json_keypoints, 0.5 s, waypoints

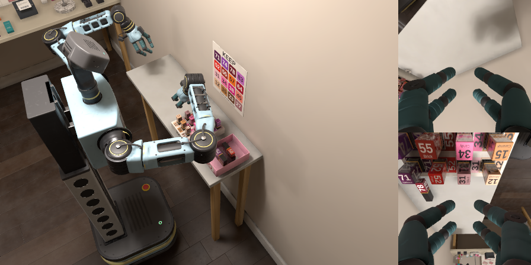R 413 84 127, -8 47 -88, -99 -15 1, 26, tips 19 -21 131, 19 21 131, -19 21 131, -19 -21 131. L 374 430 188, 41 -22 -88, 48 88 0, 26, tips 19 21 131, 19 -21 131, -19 -21 131, -19 21 131. Base. Camera 76 -933 1228, 23 58 -78, 91 -42 -4
{"right": {"points": [423.0, 28.1, 232.0, 435.5, 87.9, 126.2, 390.3, 81.0, 126.9], "thumb": [18.6, -20.8, 131.1], "index": [18.6, 21.1, 131.2], "middle": [-18.6, 20.7, 131.1], "ring": [-18.6, -20.6, 130.8]}, "left": {"points": [324.9, 457.5, 293.7, 385.6, 450.7, 187.9, 363.4, 410.3, 187.8], "thumb": [18.7, 21.4, 131.3], "index": [18.6, -20.8, 131.5], "middle": [-18.6, -20.8, 131.0], "ring": [-18.6, 21.0, 131.0]}, "base": [0.0, 0.0, 0.000]}

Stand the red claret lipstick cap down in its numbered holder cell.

{"right": {"points": [523.3, 80.3, 198.2, 534.5, 143.4, 94.2, 489.9, 135.0, 94.2], "thumb": [18.5, -20.9, 131.1], "index": [18.6, 21.2, 131.1], "middle": [-18.6, 20.2, 131.2], "ring": [-18.6, -20.7, 130.8]}, "left": {"points": [325.3, 457.9, 293.4, 386.1, 451.2, 187.5, 363.6, 410.3, 187.5], "index": [18.6, -20.9, 131.4], "middle": [-18.6, -20.9, 130.9], "ring": [-18.6, 20.6, 130.9]}, "base": [-0.1, -0.2, 0.000]}
